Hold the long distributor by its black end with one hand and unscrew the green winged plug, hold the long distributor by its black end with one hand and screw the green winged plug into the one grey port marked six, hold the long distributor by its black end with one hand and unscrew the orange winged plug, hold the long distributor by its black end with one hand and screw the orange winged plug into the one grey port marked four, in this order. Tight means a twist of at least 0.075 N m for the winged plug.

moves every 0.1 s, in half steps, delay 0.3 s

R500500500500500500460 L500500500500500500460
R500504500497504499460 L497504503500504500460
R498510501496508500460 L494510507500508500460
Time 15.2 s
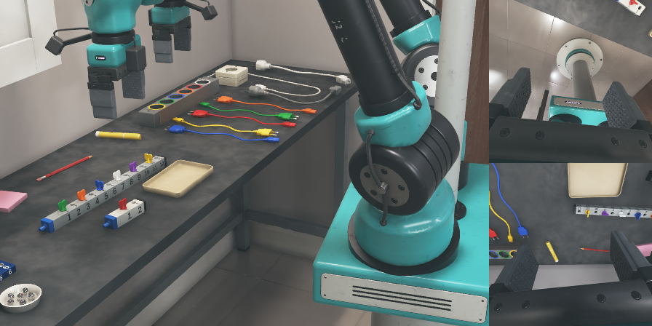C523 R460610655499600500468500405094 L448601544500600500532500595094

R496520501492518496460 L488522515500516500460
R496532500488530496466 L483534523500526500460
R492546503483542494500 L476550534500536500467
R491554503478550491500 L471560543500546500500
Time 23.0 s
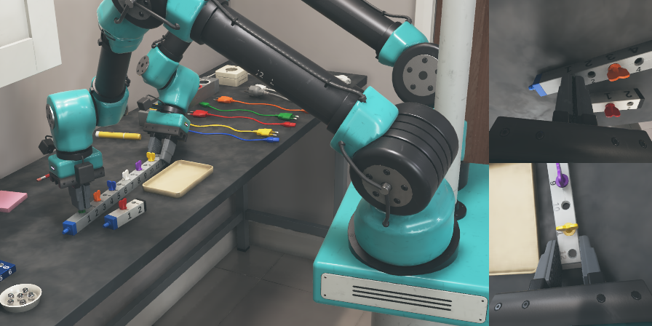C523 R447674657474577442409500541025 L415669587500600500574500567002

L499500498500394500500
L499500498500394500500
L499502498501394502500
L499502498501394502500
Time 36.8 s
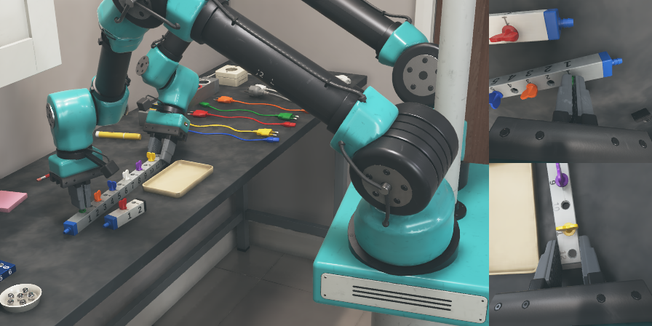C523 R447674657475578443408500540025 L415668588500600500425500434002

L500500500500398500500
L500500500500394500500
L500500500500396500500
L500500500500394500500
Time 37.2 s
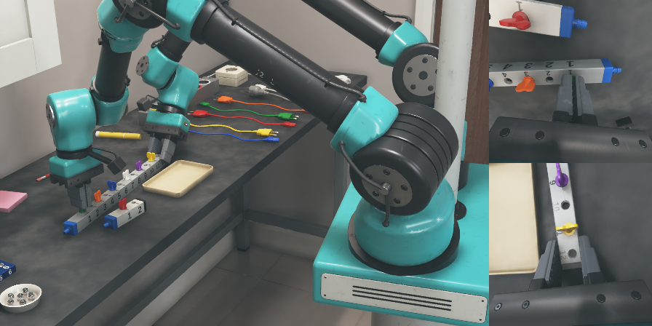C523 R447674657475578443408500540025 L415668588500600500448500414002

L501500502501392502500
L501500502501394502500
L501500502500396500500
L501500502500396500500
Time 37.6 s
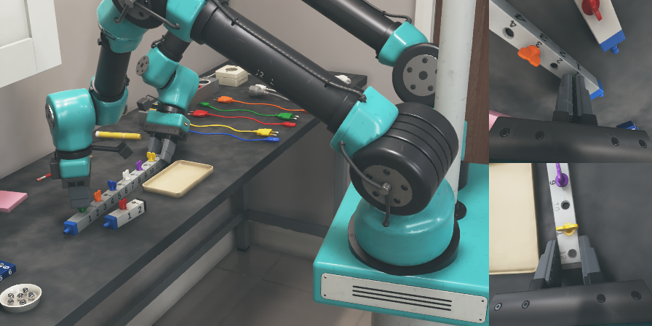C523 R447674657475578443408500540025 L415668587500600500525500403002

L501500502500394500500
L501500502500394500500
L501500502500392500500
L501500502500394500500
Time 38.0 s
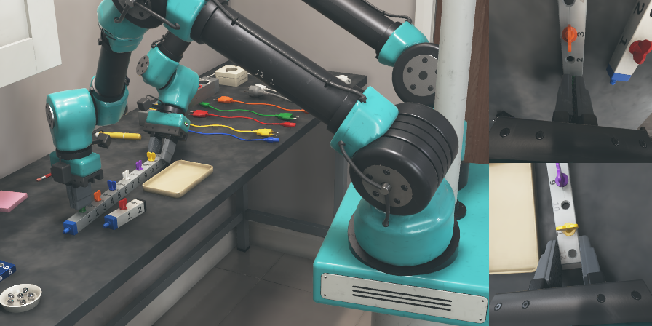C523 R447674657475578443409500540025 L415668587500600500587500450002

L501500502500394500500
L500500500500394500500
L500500500501396502500
L500500500500394500500
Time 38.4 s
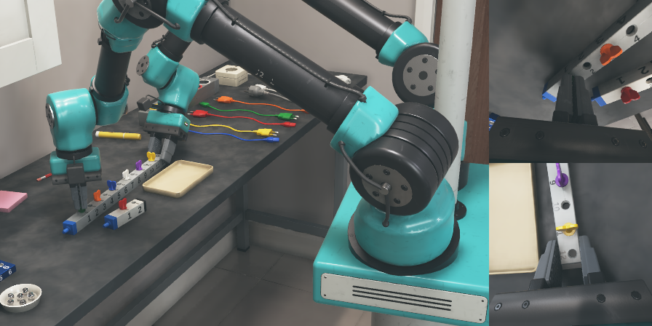C523 R447674657474578443409500541025 L415668587500600500596500528002

L500500500500394500500
L500500500500394500500
L500500500500396500500
L500500500500396500500
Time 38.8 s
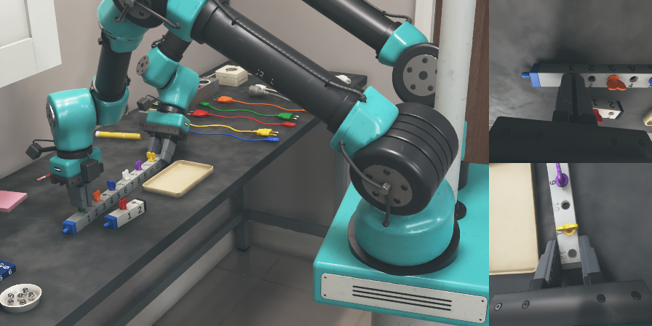C523 R447674657474578443409500541025 L415668588500600500548500588002

L499500498500394500500
L499500498500394500500
L497500499498394501500
L499500498498392501500
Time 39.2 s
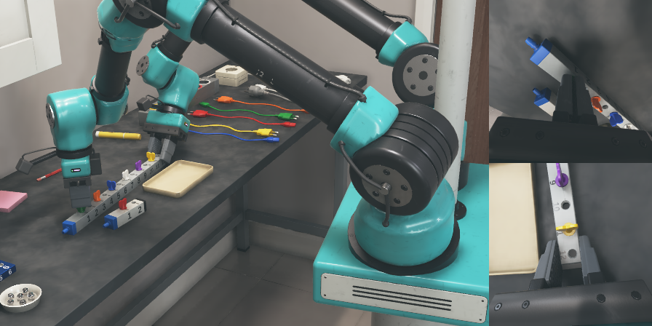C523 R447674657474578443409500541025 L415668588500600500471500596002

L499500498500394500500
L499500498501396502500
L499500498498398501500
L499500498498426501500
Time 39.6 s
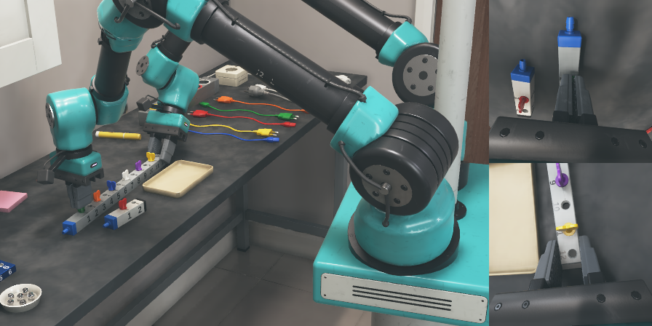C523 R447674657475578443409500540025 L415668588500600500411500545002

L499500498500462500526
L500500500500486500500
hold
L500500500
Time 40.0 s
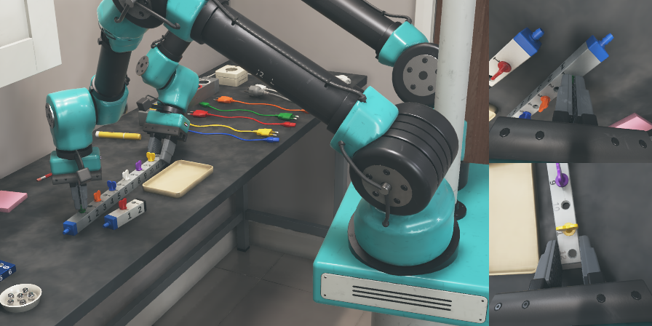C523 R447674657475578443408500540025 L415668588500600500402500478002

hold
hold
L500500500500502500500
L500500500500532500500
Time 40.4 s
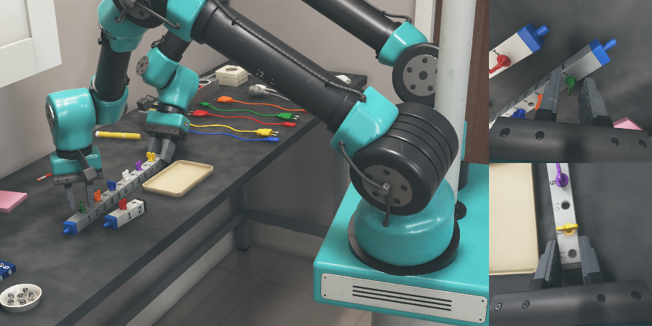C523 R447674657475578443408500540025 L415668588500600500404500472028

L500500500500572500500
L500500500500592500500
L500500500500594500500
L500500500500596500500
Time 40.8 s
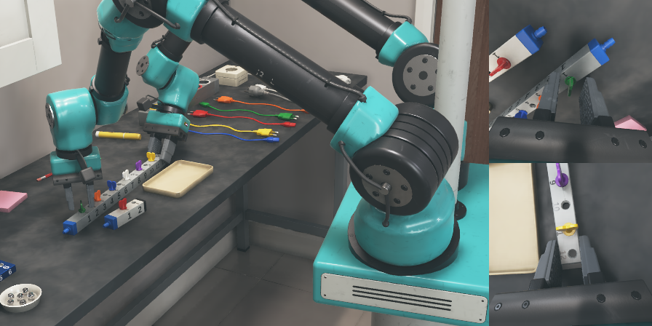C523 R447674657475578443408500540025 L415668587500600500402500481028

L500500500500596500500
L498500501498594501500
L497498499496592506500
L497498499495588510500
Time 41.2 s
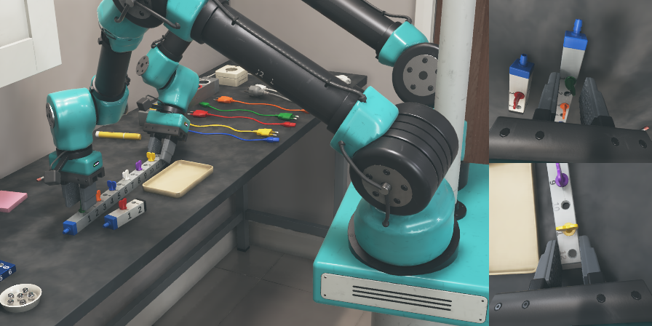C523 R447674657475578443408500540025 L415668587500600500413500549028

L496496501494588513500
L494496502497586516500
L495496504501584519500
L495496504503582520500
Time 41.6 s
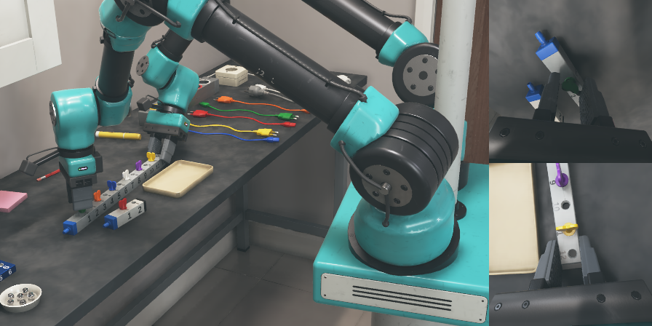C523 R447674657475578443408500540025 L415668587495600499464500593028

L498496505506580517500
L498496505509578514500
L500496506509576514500
L502498506507564508500
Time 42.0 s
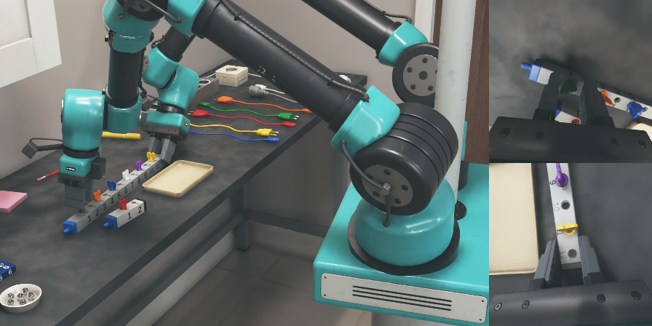C523 R447674657475578443408500540025 L414667588482598505527500596028

L501498504506548504500
L501498502503538503500
L502500499503536501500
L501500504502526499500
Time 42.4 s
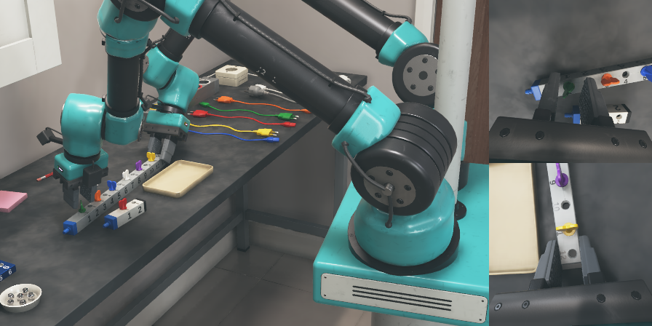C523 R447674657475578443408500540025 L414666589481596521574500568028

hold
hold
hold
L501500497498500501479
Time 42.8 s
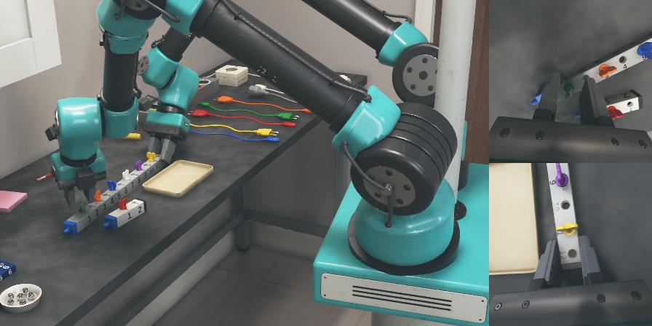C523 R447674657475578443408500540025 L414666590486595528588500547028

L501500497498500501472
hold
hold
hold
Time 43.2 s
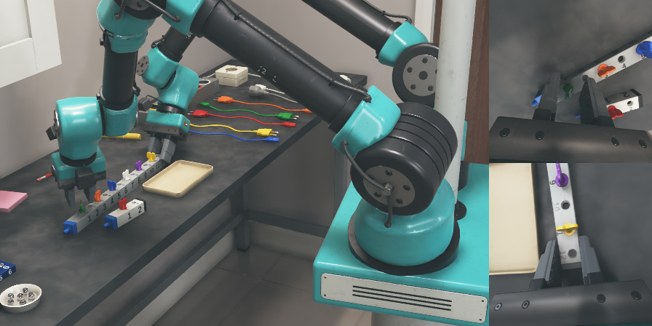C523 R447674657475578443408500540025 L414666590486595527589500546025

hold
hold
L499500498500494500500
L499500498500486500500
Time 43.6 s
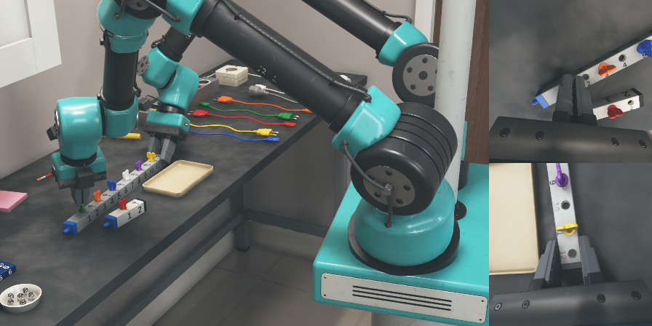C523 R447674657475578443408500540025 L414666590486595527589500546002

L497500499500478500500
L497500499500470500500
L497500499500462500500
L497500497503458501500
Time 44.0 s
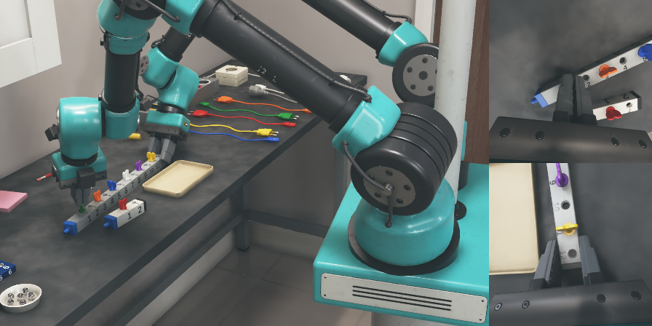C523 R447674657475578443408500540025 L414666589484595526585500552002

L497500497503452501500
L496500495500442500500
L496500495500432500500
L498500494500418500500
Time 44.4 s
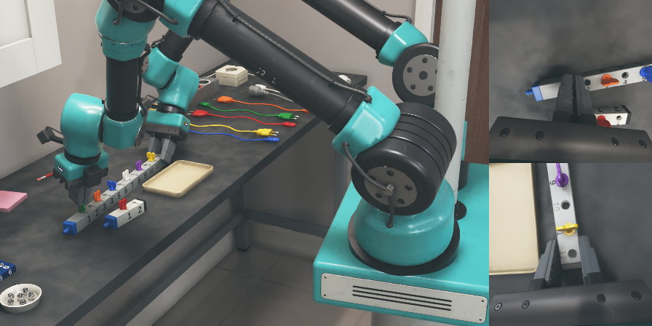C523 R447674657475578443408500540025 L413666589477595521567500575002

L497500492500404500500
L498500490501394502500
L500500489501394502500
L503500490500394500500
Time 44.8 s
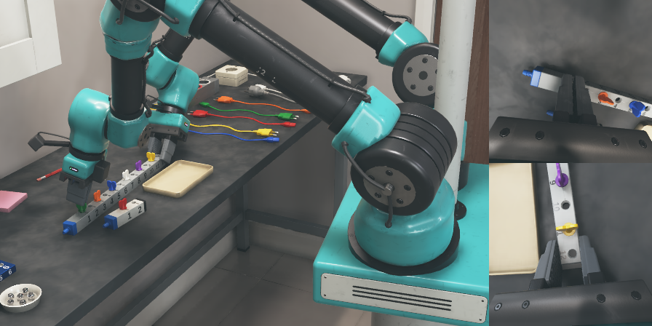C523 R447674657475578443408500540025 L413666588470595505517501599002

L505500492500392500500
L506498493500394500500
L506500493500398500500
L507500495498418501500
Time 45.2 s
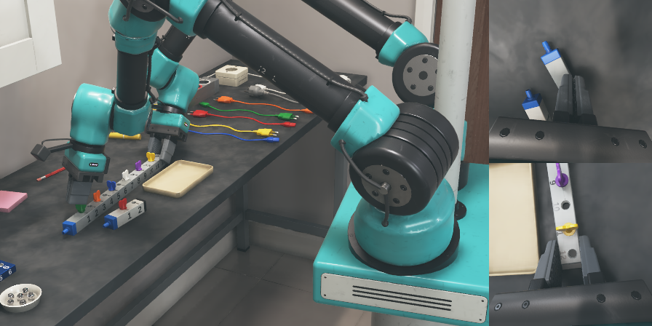C523 R447674657475578443409500540025 L413666586476595482440500580002

L506500498498442501500
L502494499500470500500
L500490500500488500500
L498490501
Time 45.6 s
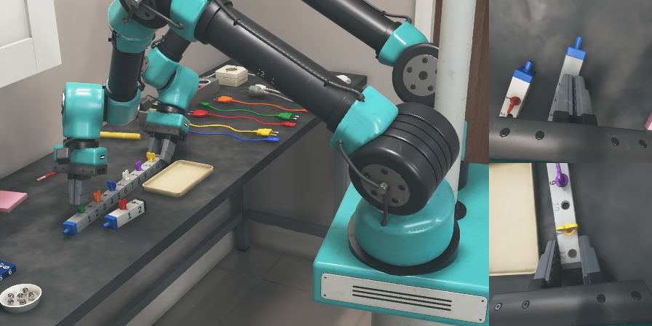C523 R447674657475578443408500540025 L415666585492595470403500525002

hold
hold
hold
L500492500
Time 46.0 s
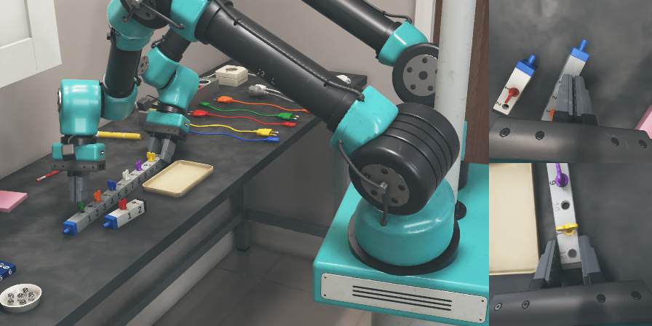C523 R447674657475578443408500540025 L415664585495595469401500516002

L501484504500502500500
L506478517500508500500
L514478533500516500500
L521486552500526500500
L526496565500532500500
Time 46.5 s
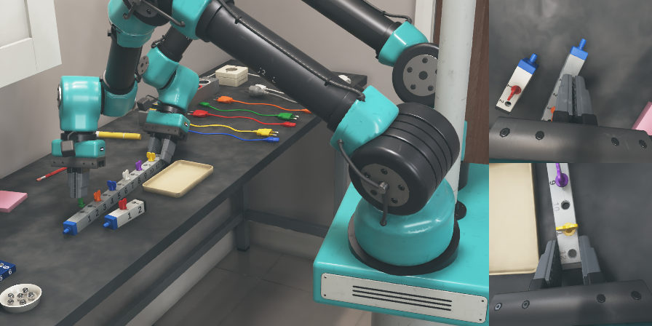C523 R447674657475578443408500540025 L415662585495595469401500517002

L528500571500534500500
L528500571500536500500
L528500571500536500500
L529502572500534500500
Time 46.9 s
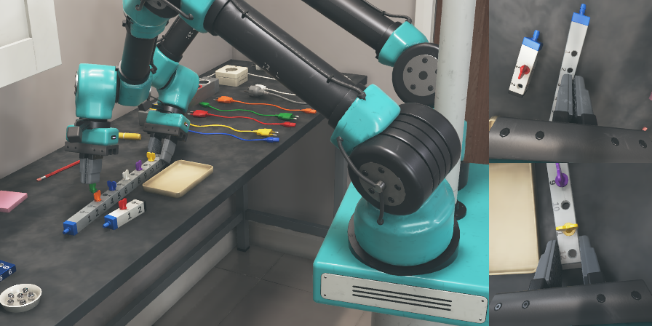C523 R447674657475578443408500540025 L420659597489595471407500537002

L522504560500528500500
L517506547502524499500
L512508526502514499500
L503506509
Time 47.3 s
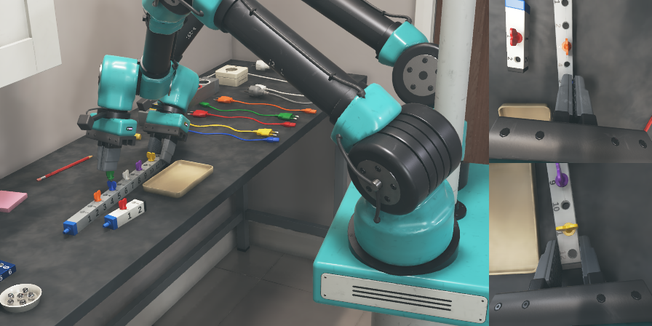C523 R447674657475578443408500540025 L426660613482595474420500559002

L501504502
L500502500500500500500
L500502500
hold
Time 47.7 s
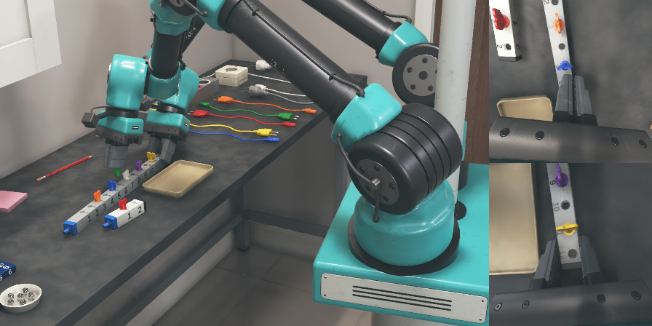C523 R447674657475578443408500540025 L428661618480595477425500566002

hold
L500506500
L500512500
L502518499
L502518499
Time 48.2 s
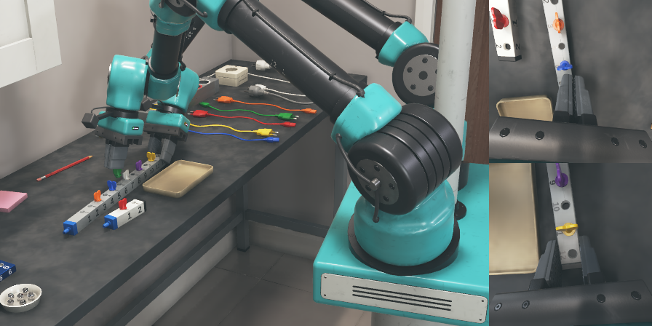C523 R447674657475578443408500540025 L428661618480595477425500566002

L500516500
L500512500
L500508500
hold
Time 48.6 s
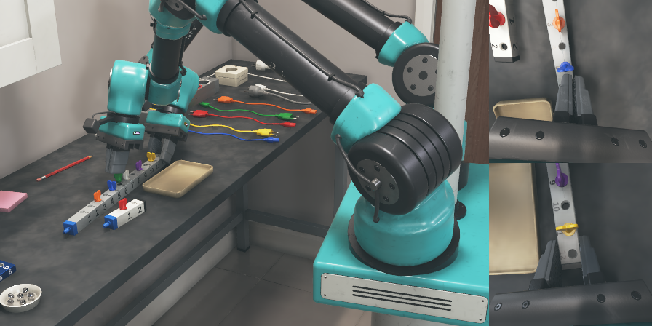C523 R447674657475578443408500540025 L428664618480595477425500566002

L500506500
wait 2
L496504501500534500500
L495504504500570500500
L496504506500592500500
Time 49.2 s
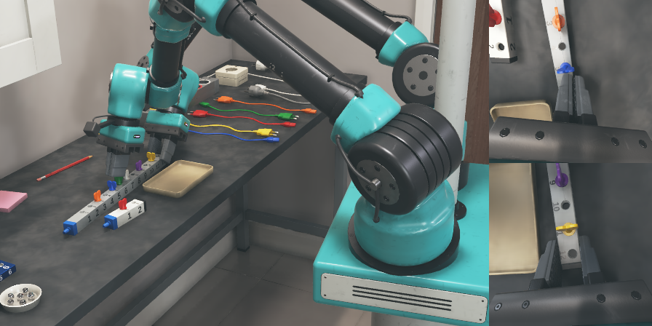C523 R447674657475578443408500540025 L428666618480595477425500566002

L496504508500604500500
L499504509500608500500
L501504508500604500500
L503504508498600501500
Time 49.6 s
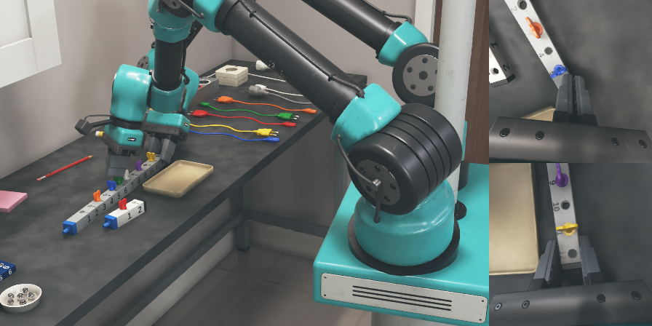C523 R447674657475578443409500540025 L427666619472595488459500591002

L505504507497592499500
L505504507499578498500
L504504505500566500500
L503504503500558500500
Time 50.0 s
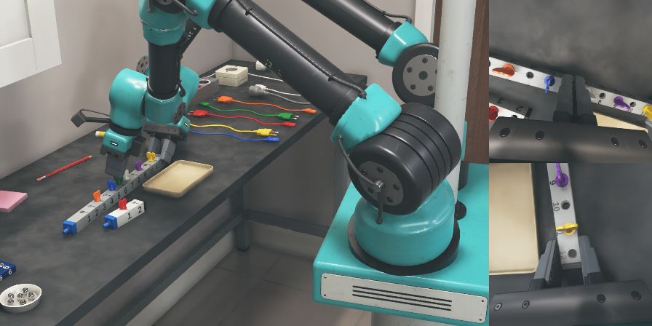C523 R447674657474578443409500540025 L427666620471595511535500594002

L503504503500548500500
L503504503500540500500
L503504503498540501500
L503504501498540501500
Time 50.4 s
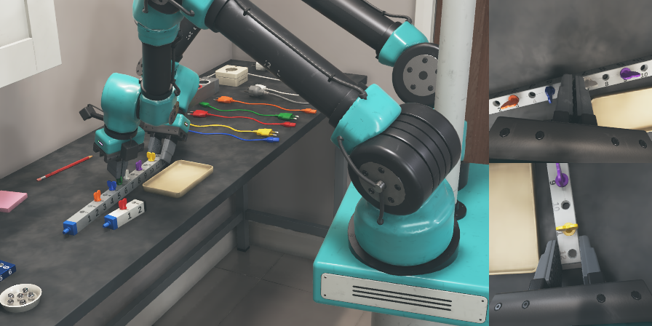C523 R447674657475578443408500540025 L428666621480595524577500564002

L503504501500540500500
L504504500500540500500
L504504500498544501500
L504504500499548498500
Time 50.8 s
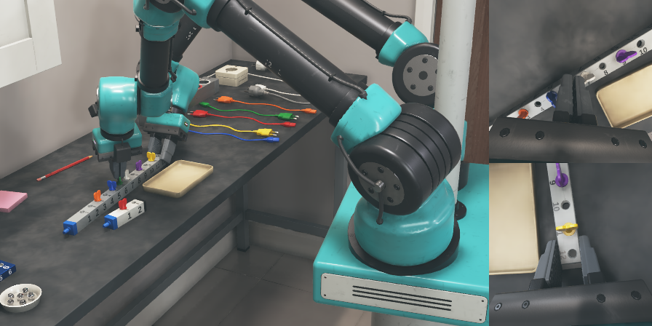C523 R447674657475578443408500540025 L429666622488595529592500538002

L504504500499552498500
L506504500500560500500
L506504500500568500500
L508504497500574500500
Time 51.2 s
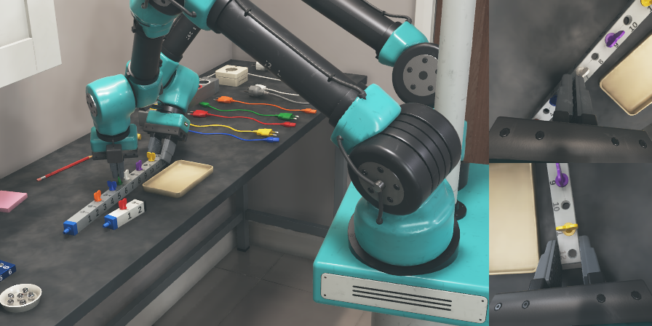C523 R447674657475578443408500540025 L429666622498595531600500506002

L508502497500578500500
L506502498500564500510
L502502499500534500509
hold
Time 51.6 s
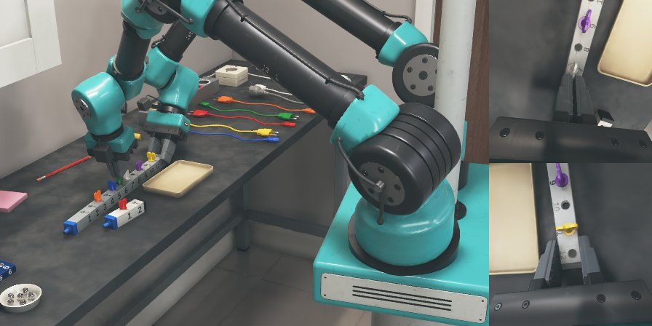C523 R447674657475578443408500540025 L431666622513595528591500459002

L500500500
L500496500
L500488500
L499486503500488500500
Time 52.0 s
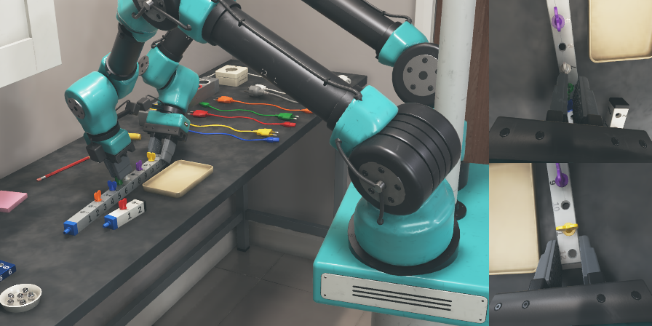C523 R447674657475578443408500540025 L431666621520595523575500434011

L497492503500460500500
L495498504500438500500
L496502501500428500500
L494500502500426500500
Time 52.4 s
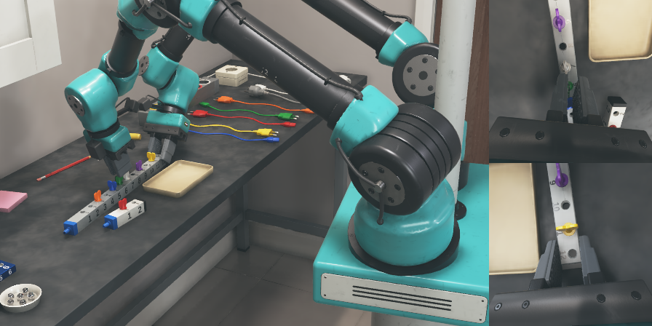C523 R447674657475578443408500540025 L431664621519595524577500437011

L494500502500432500500
L496500500500440500500
L496500500500446500500
L496500500500452500500
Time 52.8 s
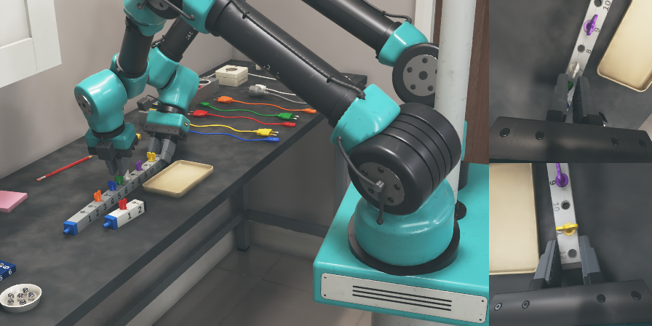C523 R447674657475578443408500540025 L430664622506595530598500482011

L497500499500456500500
L497500499501458502500
L497502499501458502500
L497502499500458500500
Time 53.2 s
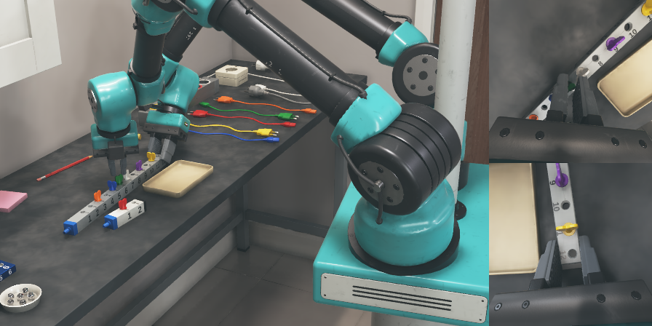C523 R447674657475578443408500540025 L429664622493595530597500523011

L496500500502458499500
L495498498502454499500
L496500495500448500500
L494500496501440502500
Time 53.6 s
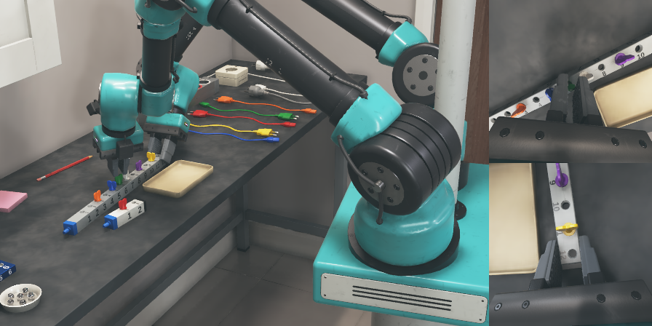C523 R447674657475578443408500540025 L429664622484595526586500552011

L496500495501428502500
L496500495502418499500
L497500492502406499500
L499500492500398500500
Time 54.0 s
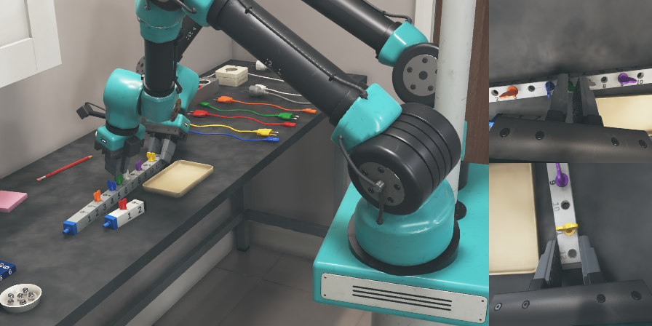C523 R447674657475578443408500540025 L428664621475595518559501580011

L501500491498394501500
L502500493500398500500
L504500494500410500500
L504500494498430501500
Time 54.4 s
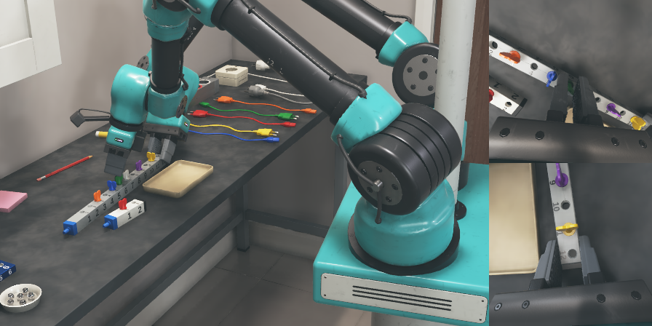C523 R447674657475578443408500540025 L427664619469595499495500600011

L503502497498452501500
L502506499500470500500
L502510499500486500500
L500512500
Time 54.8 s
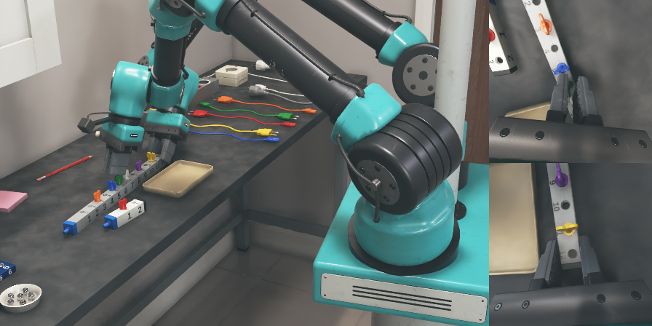C523 R447674657475578443408500540025 L428664618477595480435500576011

hold
hold
hold
L500500500500502500497
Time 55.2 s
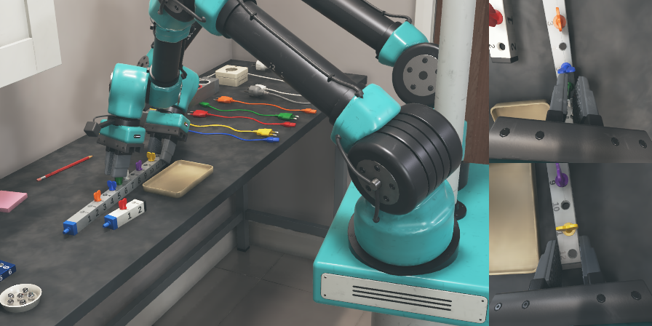C523 R447674657475578443408500540025 L428666618480595477425500566011

L500500500500502500489
hold
L498500501500506500500
L496500501500534500500
